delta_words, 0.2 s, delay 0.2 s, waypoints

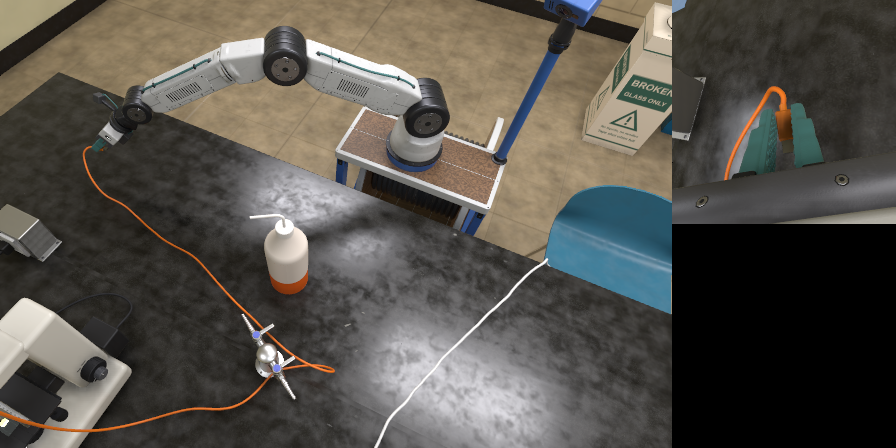R -667 1011 934, -74 67 -6, 11 20 97, 15. Camera 1910, 3 83 55, 100 -4 0

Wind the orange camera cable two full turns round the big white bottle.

R left 20 away 110 cw 3 close 15
